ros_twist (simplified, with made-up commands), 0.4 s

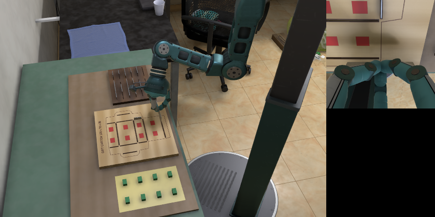R 317 164 75, 0 -1 -100, 17 -99 1, 0, tips 0 -6 152, 6 3 151, -8 5 152. Base. Camera -134 980 1016, 33 -62 -71, -89 -46 0

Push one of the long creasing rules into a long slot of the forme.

twist: {linear: {x: -0.082, y: 0.089, z: -0.016}, angular: {x: 0.00, y: 0.00, z: 0.00}}
gripper: {position: 0.020}
thumb: {thumb_x: 0.000, thumb_y: 0.000, thumb_z: 0.000}
index: {index_x: 0.000, index_y: 0.000, index_z: 0.000}
middle: {middle_x: 0.000, middle_y: 0.000, middle_z: 0.000}
cmd_vel: {linear: {x: 0.000, y: 0.000}, angular: {z: 0.000}}
